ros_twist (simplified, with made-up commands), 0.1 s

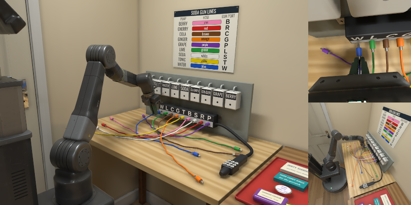R 691 160 74, 37 1 -93, 2 -100 0, 8. Base. Camera -368 -861 501, 70 68 -24, 70 -72 1

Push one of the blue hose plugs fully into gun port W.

twist: {linear: {x: 0.043, y: 0.001, z: 0.002}, angular: {x: -0.02, y: -0.04, z: 0.00}}
gripper: {position: 0.000}
cmd_vel: {linear: {x: 0.000, y: 0.000}, angular: {z: 0.00}}
